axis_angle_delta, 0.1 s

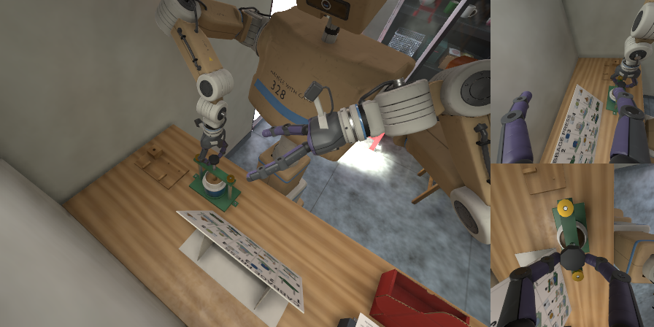R 334 -112 227, 0 0 -100, -100 3 0, 34, tips 0 -25 146, 0 26 146. L 407 130 559, 54 -61 -58, -83 -49 -26, 126, tips 0 75 146, 0 -74 147. Base. Camera 648 287 902, -46 -37 -81, -71 69 9

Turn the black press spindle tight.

right position: 0.0 0.0 0.0; rotation: 0.00 0.00 -1.00 30.3; gripper: 2.0; thumb: 0.0 2.7 -1.1; index: 0.0 -3.8 -1.8
left position: 0.0 0.0 0.0; rotation: 0.45 -0.89 -0.01 0.1
base: 0.0 0.0 0.0
